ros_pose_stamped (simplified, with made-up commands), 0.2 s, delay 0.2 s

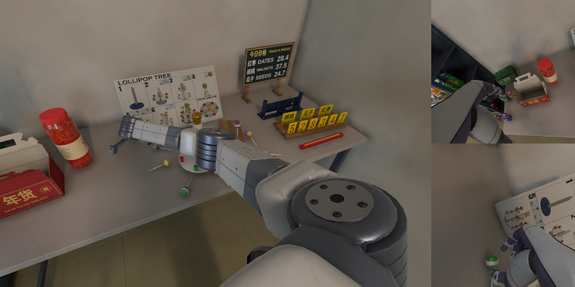R 751 -381 42, -11 -46 -88, 97 -23 0, 23, tips 15 21 125, 15 73 125, 7 44 74, -10 40 66, -21 39 59. L 623 80 547, 0 0 -100, -100 0 0, 96, tips 15 12 123, 21 -106 124, 4 -106 125, -13 -107 122, -28 -104 102. Base. Head -48 42. Camera 106 -63 631, 50 -56 -66, -75 -66 0
right_pose: {position: {x: 0.7506, y: -0.3809, z: 0.0421}, orientation: {x: 0.762, y: 0.601, z: -0.188, w: 0.150}}
right_gripper: {position: 0.0226}
right_thumb: {thumb_x: 0.0146, thumb_y: 0.0208, thumb_z: 0.1245}
right_index: {index_x: 0.0149, index_y: 0.0732, index_z: 0.1254}
right_middle: {middle_x: 0.0066, middle_y: 0.0435, middle_z: 0.0741}
right_ring: {ring_x: -0.0098, ring_y: 0.0405, ring_z: 0.0657}
right_little: {little_x: -0.0211, little_y: 0.0394, little_z: 0.0593}
left_pose: {position: {x: 0.6230, y: 0.0801, z: 0.5471}, orientation: {x: 0.707, y: -0.707, z: 0.000, w: 0.000}}
left_gripper: {position: 0.0960}
left_thumb: {thumb_x: 0.0151, thumb_y: 0.0120, thumb_z: 0.1231}
left_index: {index_x: 0.0211, index_y: -0.1057, index_z: 0.1242}
left_middle: {middle_x: 0.0040, middle_y: -0.1062, middle_z: 0.1253}
left_ring: {ring_x: -0.0125, ring_y: -0.1069, ring_z: 0.1215}
left_little: {little_x: -0.0281, little_y: -0.1044, little_z: 0.1022}
base: {forward: 0.0000, left: 0.0000, turn_left: 0.000}
head: {pan: -0.844, tilt: 0.727}

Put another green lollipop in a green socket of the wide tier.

right_pose: {position: {x: 0.7497, y: -0.3872, z: 0.0194}, orientation: {x: 0.762, y: 0.601, z: -0.188, w: 0.151}}
right_thumb: {thumb_x: 0.0147, thumb_y: 0.0213, thumb_z: 0.1245}
right_middle: {middle_x: 0.0066, middle_y: 0.0436, middle_z: 0.0737}
right_ring: {ring_x: -0.0098, ring_y: 0.0404, ring_z: 0.0653}
right_little: {little_x: -0.0209, little_y: 0.0395, little_z: 0.0594}
left_pose: {position: {x: 0.6234, y: 0.0800, z: 0.5471}, orientation: {x: 0.707, y: -0.707, z: 0.000, w: 0.000}}
base: {forward: 0.0001, left: -0.0001, turn_left: 0.000}
head: {pan: -0.841, tilt: 0.727}
